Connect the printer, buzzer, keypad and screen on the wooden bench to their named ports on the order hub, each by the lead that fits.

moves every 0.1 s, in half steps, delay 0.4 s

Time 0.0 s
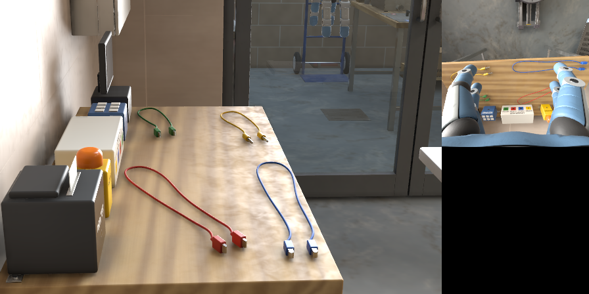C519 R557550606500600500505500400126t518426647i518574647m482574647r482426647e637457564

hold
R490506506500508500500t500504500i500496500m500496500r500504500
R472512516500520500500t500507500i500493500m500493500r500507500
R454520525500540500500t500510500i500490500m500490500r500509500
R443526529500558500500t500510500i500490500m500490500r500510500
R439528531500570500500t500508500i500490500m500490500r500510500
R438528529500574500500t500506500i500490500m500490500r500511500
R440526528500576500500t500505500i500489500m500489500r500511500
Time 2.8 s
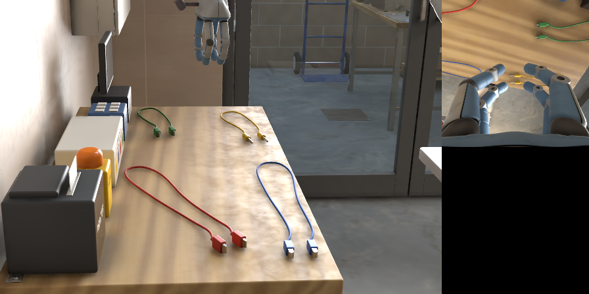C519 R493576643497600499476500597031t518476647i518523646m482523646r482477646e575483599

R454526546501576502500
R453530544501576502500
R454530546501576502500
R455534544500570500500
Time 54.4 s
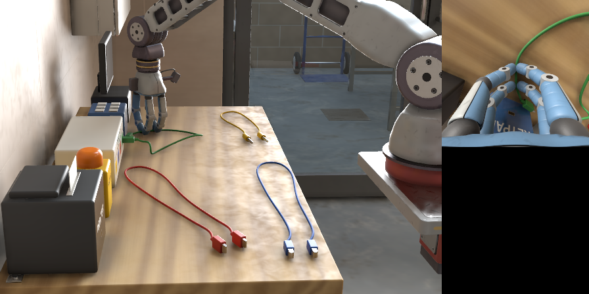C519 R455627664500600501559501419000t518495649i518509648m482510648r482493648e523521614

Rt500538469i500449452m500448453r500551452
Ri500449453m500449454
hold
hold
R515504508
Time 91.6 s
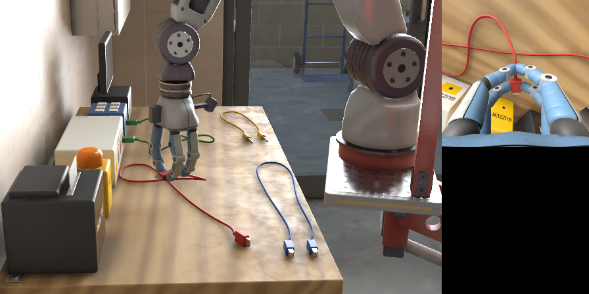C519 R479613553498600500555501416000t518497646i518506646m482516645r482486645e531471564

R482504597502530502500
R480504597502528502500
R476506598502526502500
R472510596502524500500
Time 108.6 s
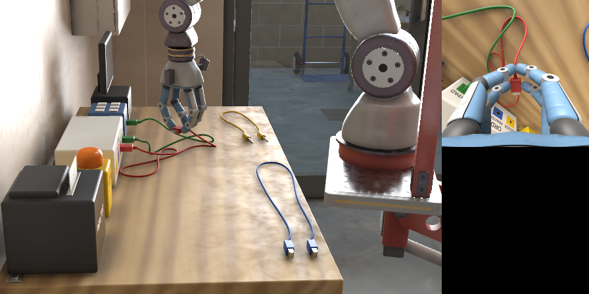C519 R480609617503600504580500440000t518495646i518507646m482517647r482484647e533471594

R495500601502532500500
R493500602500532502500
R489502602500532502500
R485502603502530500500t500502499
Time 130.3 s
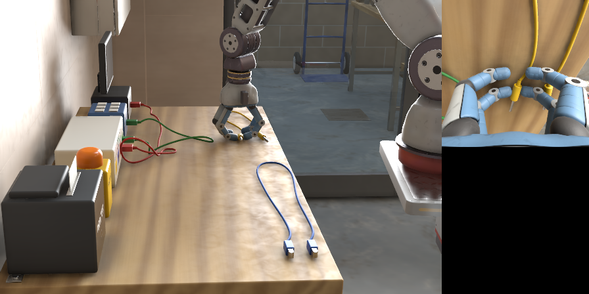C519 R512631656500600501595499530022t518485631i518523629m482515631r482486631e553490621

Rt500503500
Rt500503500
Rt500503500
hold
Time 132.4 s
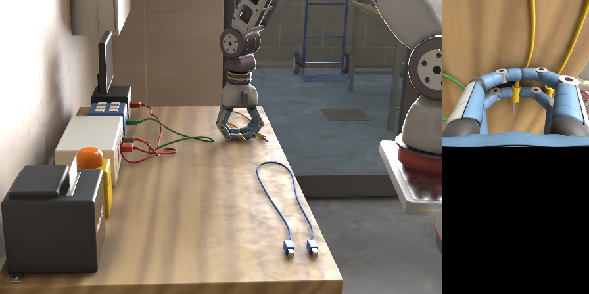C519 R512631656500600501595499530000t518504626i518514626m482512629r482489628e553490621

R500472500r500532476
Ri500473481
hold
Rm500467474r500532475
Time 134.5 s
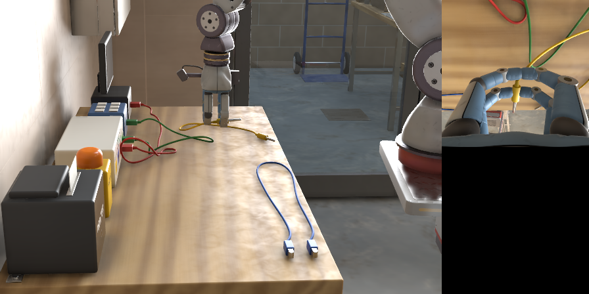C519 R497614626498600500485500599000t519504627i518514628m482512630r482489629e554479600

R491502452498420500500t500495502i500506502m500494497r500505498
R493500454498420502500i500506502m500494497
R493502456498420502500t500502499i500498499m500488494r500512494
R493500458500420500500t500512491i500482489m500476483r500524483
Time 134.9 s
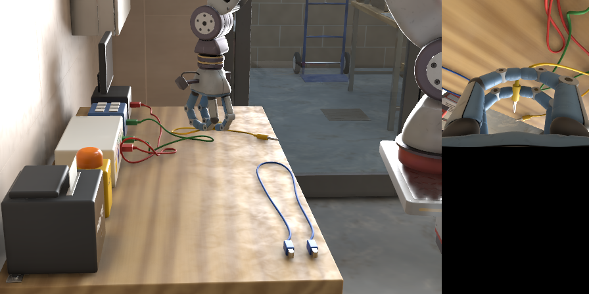C519 R494614615499600498433501574000t519503627i518514627m482513631r482489631e553479595

R493502458500420500500t500519484i500472479m500467471r500533472
R493502460498422500500t500514487i500477483m500467472r500532473
R493502462498422500500t500510492i500482489m500472479r500527480
R491502462500420500500t500506495i500488493m500477485r500522486
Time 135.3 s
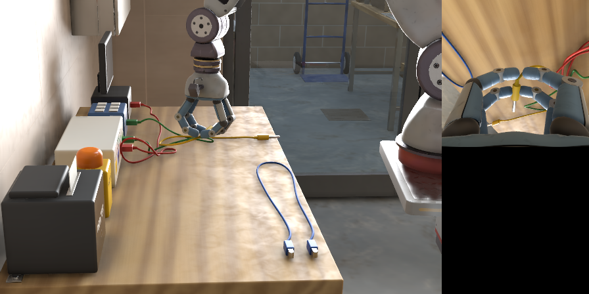C519 R493614605500600497403501523000t519501628i518517628m482513632r482488631e551478590

R489502464500420500500t500502498i500493497m500482490r500517491
R487504466498422498500t500498501i500499500m500487494r500511495
R485506466498422498500t500494503i500506503m500493497r500505498
R479506466500422500500i500507503m500494497r500505498
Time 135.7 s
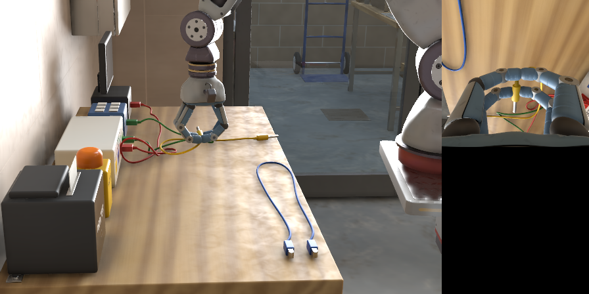C519 R491614597502600497406501465000t519504626i518514626m482512631r482489630e550479586

R475508467500422500500i500506502
R473510467500422500500t500507495i500490494m500482489r500518489
R465514469500422500500t500516487i500476483m500471477r500529477
R457518471500426498500t500519484i500471478m500466470r500534470
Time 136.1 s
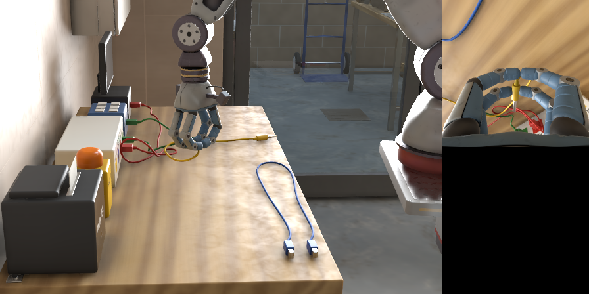C519 R489615590504600498435501424000t519500628i518515628m482513632r482488631e547480582

R446528479500444500500t500513489i500479485m500468473r500531474
R442534485500464500500t500510493i500483490m500472480r500527481
R448532489500482500500t500506496i500488494m500476485r500522487
R460524491t500502498i500494497m500482489r500517491
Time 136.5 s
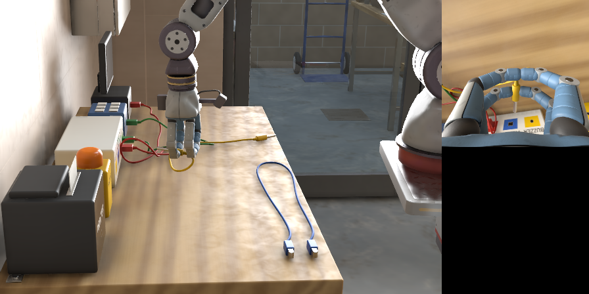C519 R483617583505600500488501401000t519503625i518514626m482512631r482489630e542484577

R478514496t500498501i500500501m500487494r500511495
Rt500494503i500507503m500493497r500505498
Ri500507503m500494497r500505498
Rt500501500i500499499m500488493r500511494
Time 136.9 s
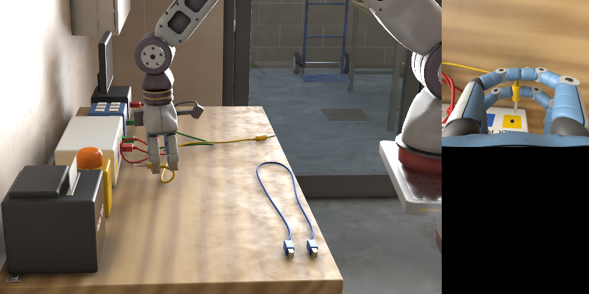C519 R470624579506600502518501402000t519503626i518514626m482512631r482489630e533493575

R498500500t500511492i500483490m500476483r500524484
R490498500500502502500t500519485i500472480m500467472r500533472
R482496500498504502500m500466471r500533471
R478496500498506502500t500511491i500481488m500470477r500529477
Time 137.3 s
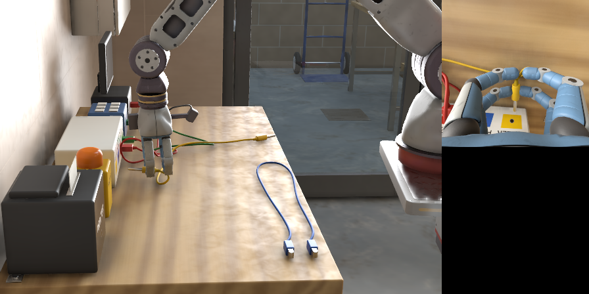C519 R468626579505600502518501402004t519498628i518519629m482513632r482488632e531495575

R478498500500506502500t500507493i500486492m500474482r500524483
R482498498500504500500t500504496i500492496m500479487r500520488
R486498498t500500499i500498499m500485492r500514493
R488498500t500496502i500504503m500491496r500509497
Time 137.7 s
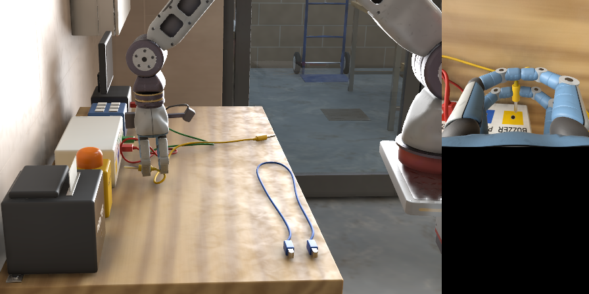C519 R466625579504600501516500401000t519503626i518514626m482512631r482489630e531495575

R490498500t500494503i500508503m500494497r500505498
R490496500i500507503m500494497
R488492498t500506496i500492495m500481489r500518489
R486494498t500516488i500477485m500471478r500529478
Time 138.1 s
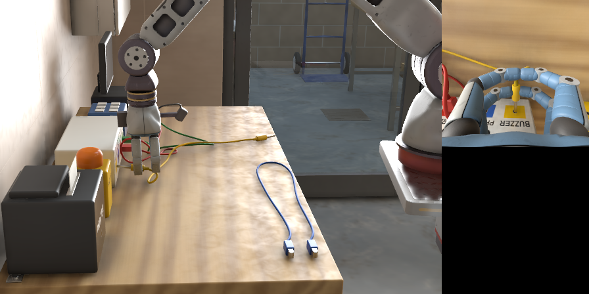C519 R462625579504600501514500401000t519502626i518514626m482513632r482489631e529497575

R488498498t500519484i500472479m500466470r500534470
R490500500t500516487i500476483
Rt499515488i500476484r500533471
Rt499515488r500532472
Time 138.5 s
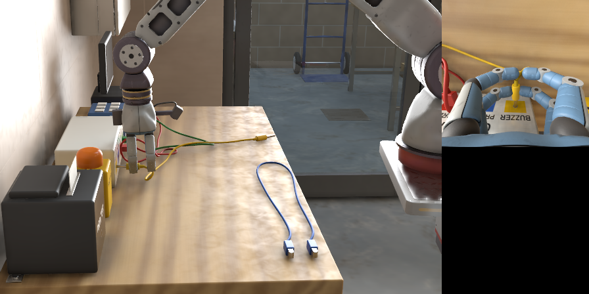C519 R460624579504600501514500401004t519498628i518518628m482513632r482488632e529498575

Rt500515487i500475483
Rt500515487
Ri500474483
Rt500516487
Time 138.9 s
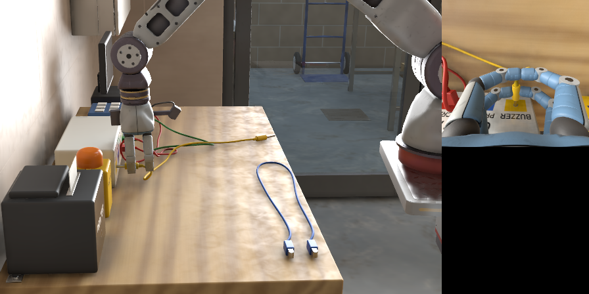C519 R459624579505600501514500401000t518504626i518514626m482512631r482489630e528499575

R498500500
R496502500
R492500500t500516485i500473481
R488500500r500533472
R486500498m500466471
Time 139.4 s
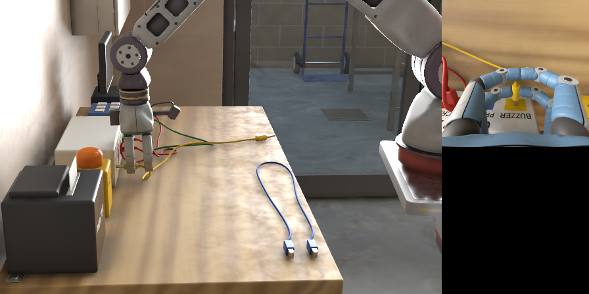C519 R459624579505600501514500401000t518504627i518514627m482512631r482489630e528499575

R484498498
hold
R488498500
hold
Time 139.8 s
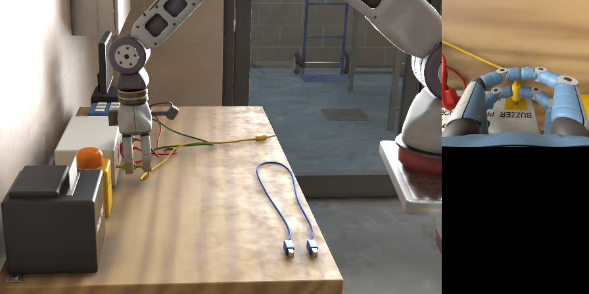C519 R458624579505600501514500401000t518504628i518514627m482512631r482490630e527500575

hold
R484498500
R482498498
R478498498
R476498499
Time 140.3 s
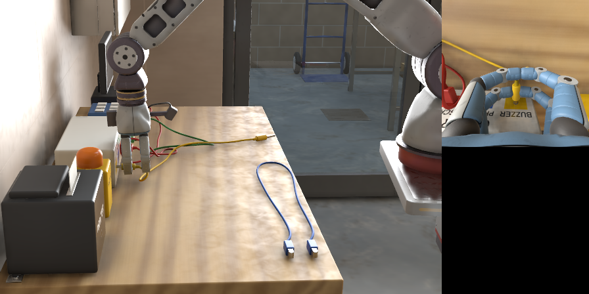C519 R457624579505600501514500401000t518504628i518514627m482512631r482490630e527501575

R480498498
R482498498
R482498498
R482498498
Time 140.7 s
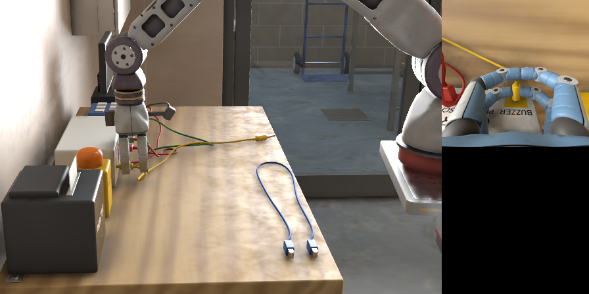C519 R456624579504600501514500401000t518504628i518514627m482512631r482490630e527501575

hold
R482498500
hold
hold
R490498500
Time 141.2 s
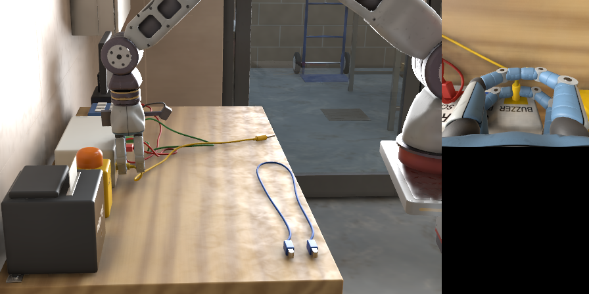C519 R455624579505600501513500401000t518504628i518514627m482512631r482490630e526502575

R496500500
R500500500
R502500500
hold
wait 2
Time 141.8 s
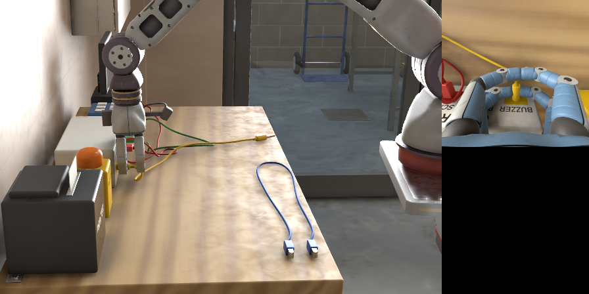C519 R455624579504600501513500401000t518504628i518514627m482512631r482490630e526502575

R498500500t500516485m500467472r500532473
Rt500507492i500480488m500475481r500524482
Rt500488500i500496498m500494494r500504495
Rt500475503i500509503m500510499r500488500
Rt500477505i500513504m500512500r500486501
Rt500483503i500516504m500513500r500485501
Rt500493501i500512503m500506501r500489501
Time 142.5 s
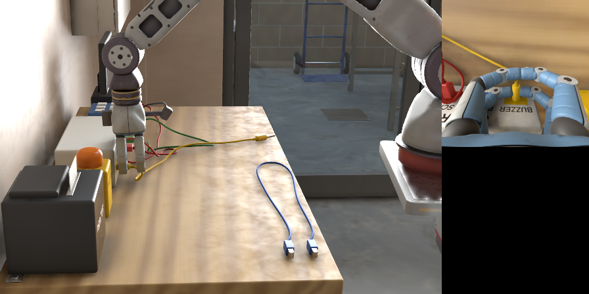C519 R455624579504600501513500401000t518504628i518514627m482512631r482490630e526502575

Ri500506501r500493500
Rt500500499i500499500m500499500
Rt500500499i500497500
Rr500500499
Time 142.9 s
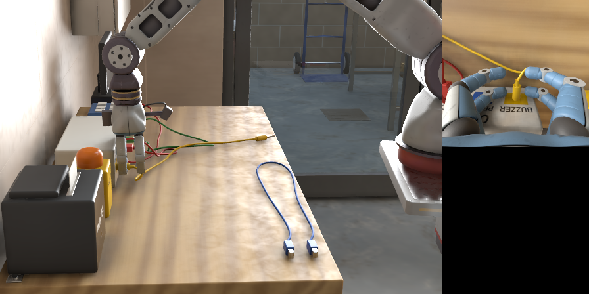C519 R455624579504600501513500401031t518477632i518524630m482524630r482476631e526502575

Ri500498500r500501500
Rr500502500
Rr500503500
Rr500503500
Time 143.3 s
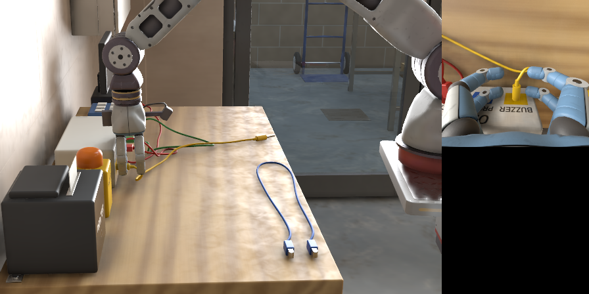C519 R455624579504600501513500401034t518476631i518526631m482524631r482471631e526502575

R500496500r500503500
R504474500
R516450502
R550442507500502500500
R580452512500508500500
R582470522500532500500
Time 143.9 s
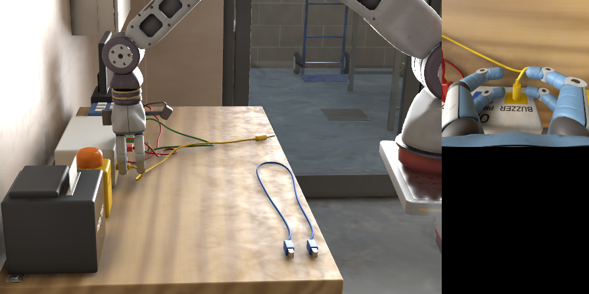C519 R455624579504600501513500401032t518476631i518524631m482524630r482475630e526502575

R569490531500558500500
R557500537500572500500
R549500537500574500500
R541500537498574500500
